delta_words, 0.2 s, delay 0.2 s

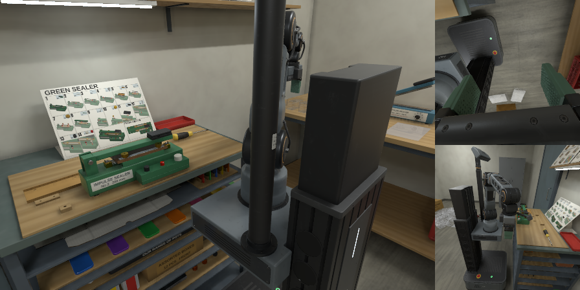R 280 232 1080, 0 100 0, 74 0 68, 94. Base. Camera 467, -1 39 92, 100 2 0

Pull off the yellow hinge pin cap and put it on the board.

R right 0 B507500500
